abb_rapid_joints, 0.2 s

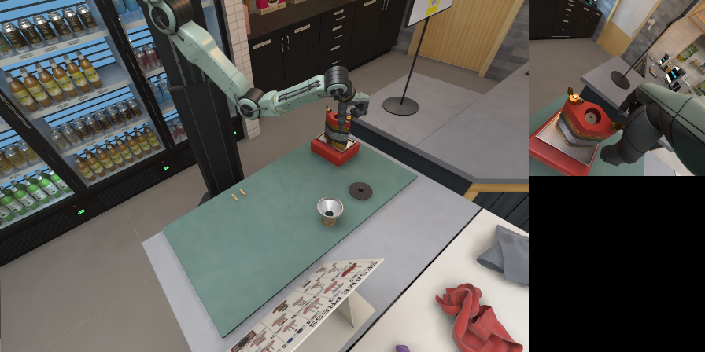R joints -50 35 84 36 -97 -53, 380 561 1053, -1 5 -100, -41 91 5, 49, tips 19 9 149, 19 103 150, 8 52 89, -13 48 79. Torso joints 738. Base. Camera 1157 55 1685, -68 12 -72, 27 96 -10
MoveAbsJ [-50.1,35.0,84.3,35.6,-97.2,-52.9], vmax, fine, tool0;
g_MoveTo 49.3;
Set_thumb [19.3,9.2,148.6];
Set_index [19.2,103.0,150.3];
Set_middle [7.9,52.2,89.3];
Set_ring [-13.3,48.2,79.5];
Set_torso [738.3];
Set_base [0.0,0.0,0.0];

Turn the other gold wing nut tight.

MoveAbsJ [-50.1,35.1,84.4,35.6,-97.4,-52.8], vmax, fine, tool0;
g_MoveTo 49.0;
Set_thumb [19.6,9.2,148.0];
Set_index [19.2,103.0,150.4];
Set_middle [7.9,52.6,89.5];
Set_ring [-13.3,48.2,79.0];
